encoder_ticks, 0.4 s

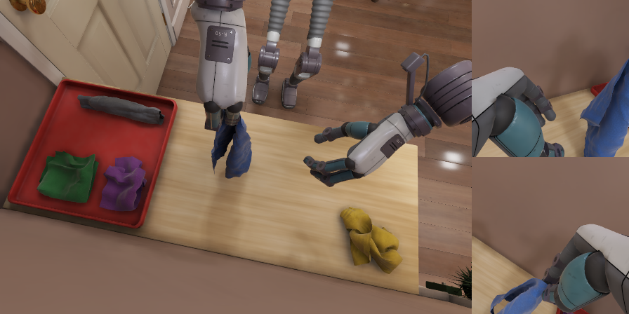R joints 136 53 -89 108 70 -77 57, 780 -209 357, 5 -1 -100, 100 1 5, 0, tips 21 51 153, 31 64 156, 6 59 153. L joints 124 45 -97 104 87 -35 60, 775 -9 232, -16 -60 -79, -97 26 0, 39, tips 21 -29 153, 29 -87 154, 6 -88 154. Torso joints 401. Base. Camera 980 -177 765, -29 -1 -96, -14 99 3
3594,2650,1033,3276,2850,1169,2691,0,21,51,153,31,64,156,6,59,153,3464,2561,945,3228,3035,1652,2729,39,21,-29,153,29,-87,154,6,-88,154,401,0,0,2048

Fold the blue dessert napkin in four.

3595,2649,1033,3276,2850,1167,2691,0,26,86,136,28,38,142,7,50,148,3409,2584,964,3229,3074,1720,2713,39,21,-28,153,29,-87,154,6,-88,154,400,0,0,2048
